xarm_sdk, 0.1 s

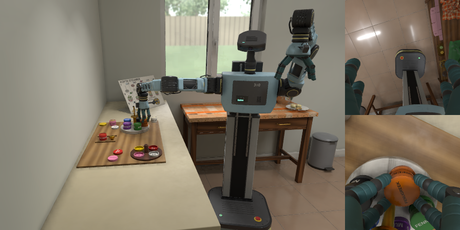R 37 -668 77, 0 0 -100, 78 63 0, 27, tips 20 -22 129, 19 22 131, -19 22 130, -19 -24 130. L 499 115 454, 0 0 -100, 0 -100 0, 112, tips 19 66 131, 19 -66 131, -19 -66 131, -19 66 131. Base. Camera 1578 -213 605, -94 -16 -30, -16 99 0
right.set_servo_cartesian([36.8, -667.8, 76.6, 179.8, 0.2, 128.7])
right.set_gripper_position(209)
right.move_thumb(19.8, -21.7, 129.5)
right.move_index(18.6, 22.0, 130.5)
right.move_middle(-18.6, 22.5, 130.4)
right.move_ring(-18.6, -23.7, 130.5)
left.set_servo_cartesian([498.6, 114.5, 454.0, -179.9, 0.1, 0.0])
left.set_gripper_position(850)
left.move_thumb(18.6, 66.1, 131.0)
left.move_index(18.6, -66.1, 131.0)
left.move_middle(-18.6, -66.1, 131.0)
left.move_ring(-18.6, 66.1, 131.0)
base.move(0.0, 0.0, 0.0)

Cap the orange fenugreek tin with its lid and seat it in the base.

right.set_servo_cartesian([36.9, -666.9, 72.7, 179.9, 0.2, 128.7])
right.set_gripper_position(95)
right.move_thumb(18.0, 14.9, 107.8)
right.move_index(18.6, -28.9, 89.5)
right.move_middle(-18.6, -28.8, 89.3)
right.move_ring(-18.6, 28.0, 89.6)
left.set_servo_cartesian([498.6, 114.6, 454.0, -179.8, 0.1, 0.0])
